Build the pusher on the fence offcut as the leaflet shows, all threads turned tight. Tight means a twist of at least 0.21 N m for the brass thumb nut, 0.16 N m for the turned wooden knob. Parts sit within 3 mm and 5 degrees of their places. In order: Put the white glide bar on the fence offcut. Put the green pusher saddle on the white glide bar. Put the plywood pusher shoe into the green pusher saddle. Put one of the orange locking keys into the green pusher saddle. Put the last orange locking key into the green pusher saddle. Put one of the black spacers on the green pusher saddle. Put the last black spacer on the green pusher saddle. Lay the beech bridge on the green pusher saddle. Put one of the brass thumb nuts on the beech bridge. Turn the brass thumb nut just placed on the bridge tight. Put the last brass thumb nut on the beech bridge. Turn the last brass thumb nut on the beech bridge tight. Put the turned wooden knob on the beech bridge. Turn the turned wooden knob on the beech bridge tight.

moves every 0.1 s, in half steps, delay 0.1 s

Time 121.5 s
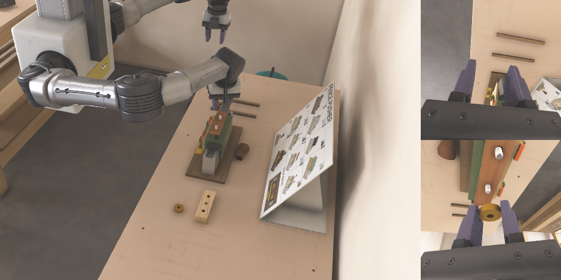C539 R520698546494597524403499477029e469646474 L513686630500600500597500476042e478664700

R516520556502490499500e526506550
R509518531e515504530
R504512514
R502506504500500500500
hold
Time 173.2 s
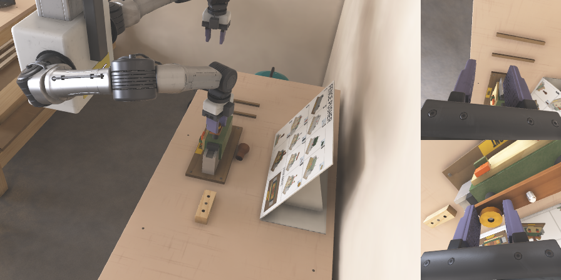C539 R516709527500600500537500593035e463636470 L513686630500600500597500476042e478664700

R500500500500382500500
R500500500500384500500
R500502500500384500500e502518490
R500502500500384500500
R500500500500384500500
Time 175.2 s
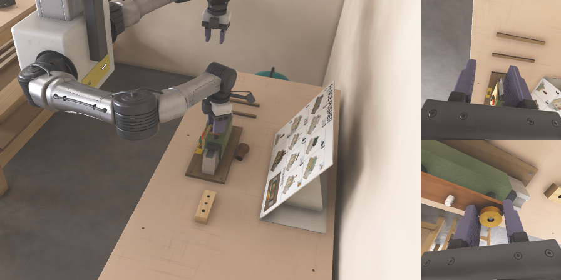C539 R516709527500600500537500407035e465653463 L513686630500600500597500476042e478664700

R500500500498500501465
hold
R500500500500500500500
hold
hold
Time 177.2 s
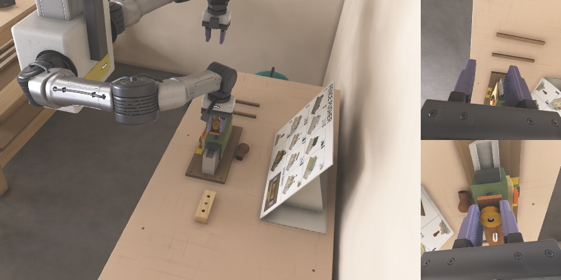C539 R516709527500600500408500539027e464645466 L513686630500600500597500476042e478664700

R500500500500616500500e498476510
R500500500500618500500
R499500498500618500500
R500500500500616500500
R500500500500616500500e497474514
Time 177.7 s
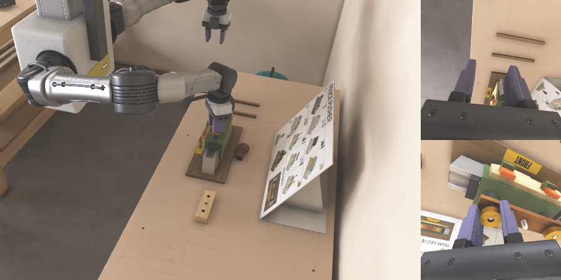C539 R516709527500600500477500597027e464640468 L513686630500600500597500476042e478664700

R498500501500616500500
R498500501500618500500
R500500500500618500500
R500500500500616500500e498470520
R500500500500616500500
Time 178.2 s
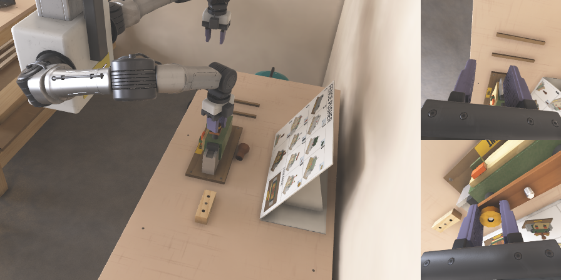C539 R516709527500600500573500569027e463634471 L513686630500600500597500476042e478664700

R500500500500618500500
R500500500500618500500
R500500500500614500500
R500500500500580500500
hold
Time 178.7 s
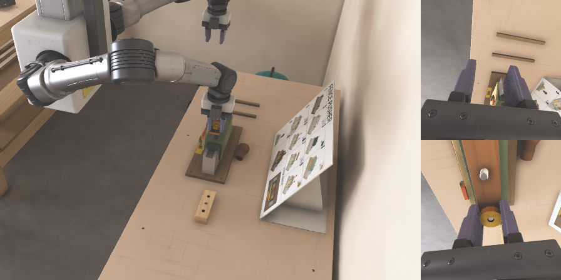C539 R516709527500600500597500475027e462626477 L513686630500600500597500476042e478664700

hold
R500500500500500500500
R500500500500500500510
R500500500500500500508
hold
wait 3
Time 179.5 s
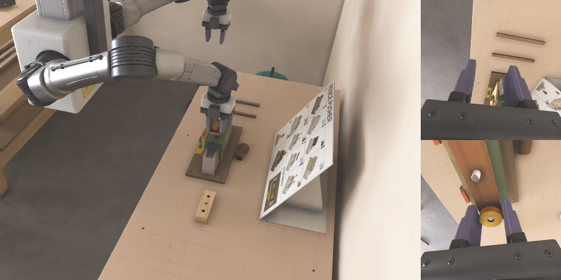C539 R516709527500600500595500468035e462625478 L513686630500600500597500476042e478664700

R500500500500498500500
R500500500500462500500
R500500500500418500500
R500502500500392500500e505526481
R500500500500384500500
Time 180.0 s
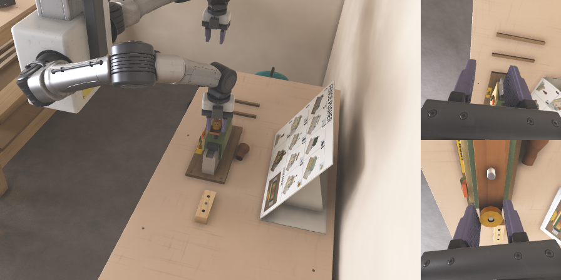C539 R516709527500600500599500515035e462629475 L513686630500600500597500476042e478664700

R500500500500382500500
R500500500500384500500
R500500500500384500500
R500500500500384500500
R500500500500384500500e501520488
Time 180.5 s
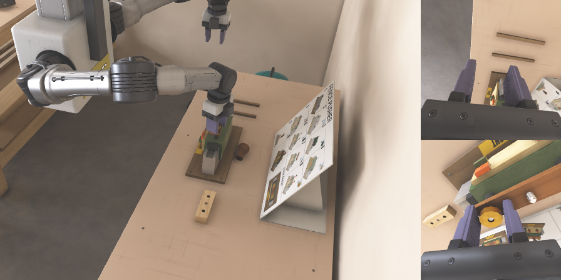C539 R516709526500600500546500589035e463635470 L513686630500600500597500476042e478664700

R500502500500384500500
R500500500500382500500
R500502500500382500500
R500500500500384500500e501516493
R500500500500384500500
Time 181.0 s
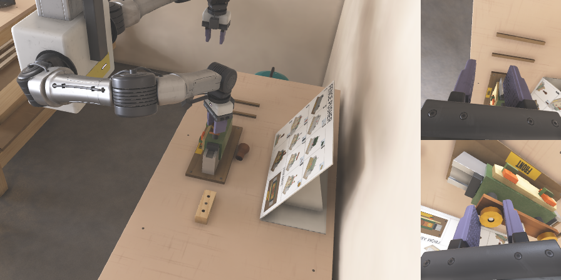C539 R516709527500600500438500578035e464642467 L513686630500600500597500476042e478664700

R500498500500384500500
R500500500500382500500
R500502500500382500500
R500502500500384500500e502516495
R500500500500384500500
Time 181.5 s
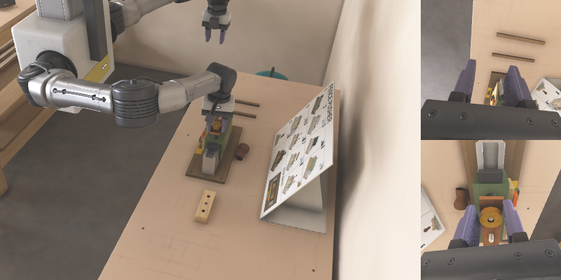C539 R516709526500600500400500496035e464647465 L513686630500600500597500476042e478664700

R500498500500384500500
R500500500500382500500e500512496
R500500500500384500500
R500500500500384500500
R500502500500384500500
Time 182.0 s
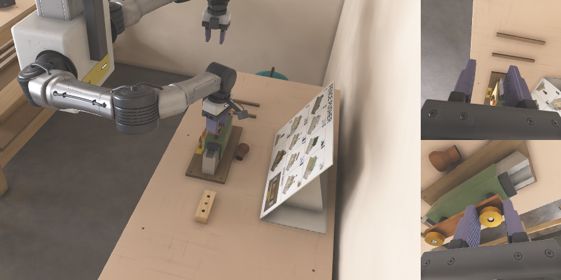C539 R516709527500600500453500412035e465650464 L513686630500600500597500476042e478664700

R500500500500382500500e501512497
R500500500500386500500
R500500500500422500500
R500500500500466500500
hold
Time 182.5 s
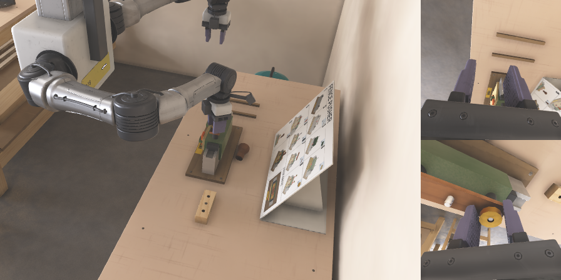C539 R516709527500600500538500407035e465654463 L513686630500600500597500476042e478664700

R500500500500500500465
hold
hold
hold
hold
hold
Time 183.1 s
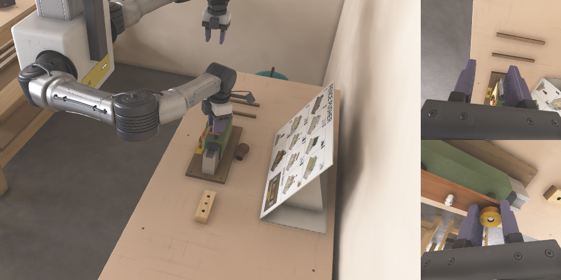C539 R516709527500600500538500407027e465654463 L513686630500600500597500476042e478664700

R500500500500502500500
R500500500500536500500
R500500500500582500500
R500500500500610500500e501484506
R500500500500616500500
R500500500500616500500
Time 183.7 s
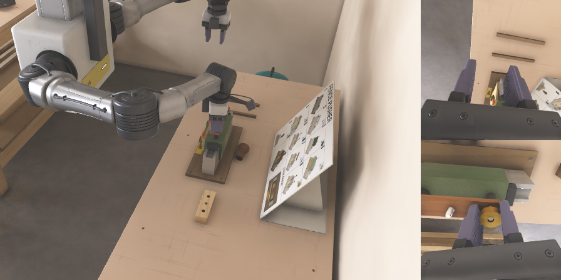C539 R516709527500600500491500400027e465653463 L513686630500600500597500476042e478664700

R500500500500616500500e500486504
R500500500500618500500
R500500500500618500500e499480507
R500500500500616500500
R500500500500616500500
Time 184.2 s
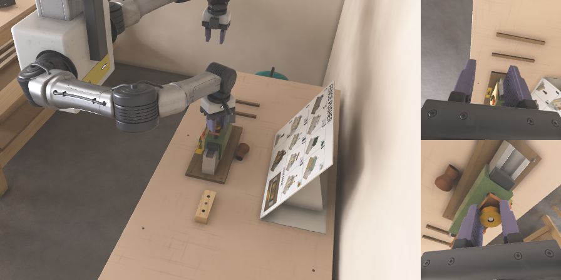C539 R516709527500600500405500467027e464648465 L513686630500600500597500476042e478664700

R500500500500616500500e499480507
R500500500500618500500
R500500500500618500500
R500500500500616500500
R500500500500616500500e497478508
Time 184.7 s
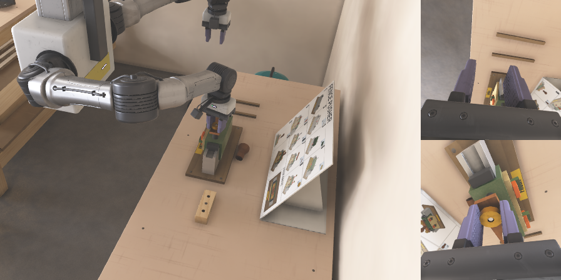C539 R516709527500600500424500565027e464643467 L513686630500600500597500476042e478664700

R500500500500618500500
R500500500500618500500
R500500500500616500500e496476511
R500500500500616500500
R500500500500618500500
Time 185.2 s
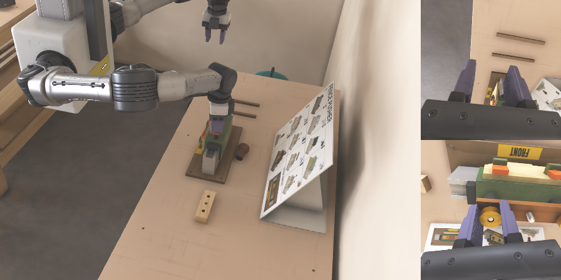C539 R516709527500600500518500598027e463637470 L513686630500600500597500476042e478664700

R500500500500616500500
R500500500500616500500e496470517
R500500500500618500500
R500500500500618500500
R500500500500616500500
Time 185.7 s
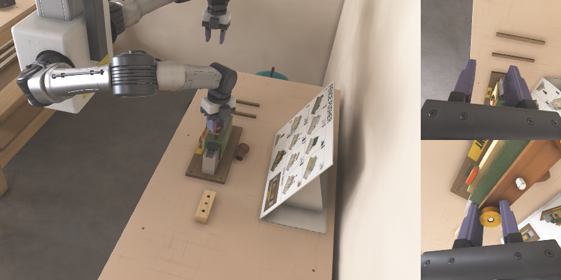C539 R516709526500600500590500543027e463632473 L513686630500600500597500476042e478664700

R500500500500614500500
R500500500500580500500
R500500500500534500500
hold
hold
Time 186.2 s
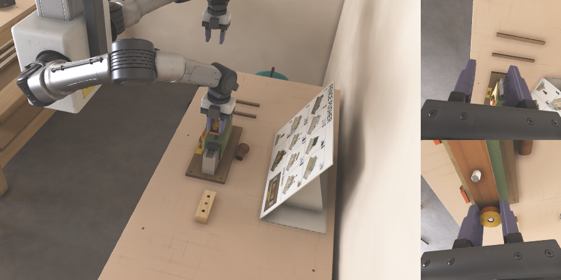C539 R516709527500600500595500468027e462626477 L513686630500600500597500476042e478664700

R500500500500500500510
R500500500500500500508
hold
hold
hold
hold
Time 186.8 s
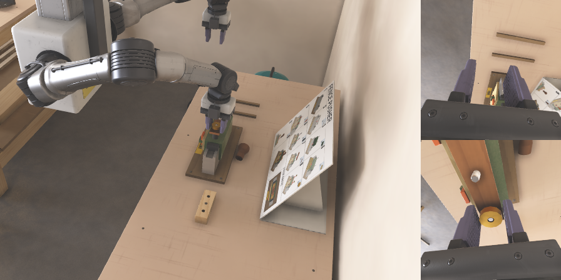C539 R516709527500600500595500467035e462626477 L513686630500600500597500476042e478664700

R500500500500482500500
R500500500500440500500
R500500500500402500500e504522483
R500500500500386500500
R500500500500384500500
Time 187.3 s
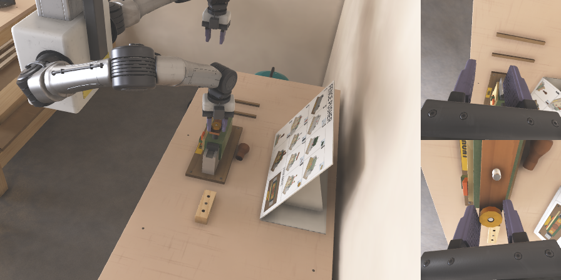C539 R516709527500600500597500525035e463630474 L513686630500600500597500476042e478664700

R500500500500384500500
R500500500500384500500
R500502500500382500500e503524486
R500500500500382500500
R500500500502384499500
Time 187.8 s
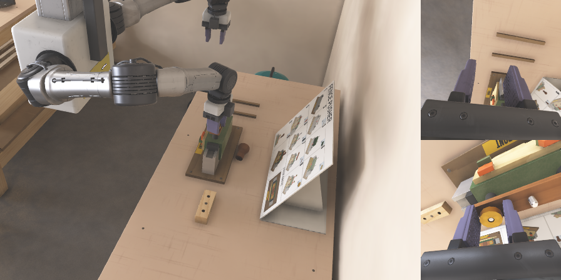C539 R516709527500600500527500596035e464638469 L513686630500600500597500476042e478664700

R500500500502384499500
R500502500500384500500e502520490
R500500500500382500500
R500500500500384500500
R500500500500384500500
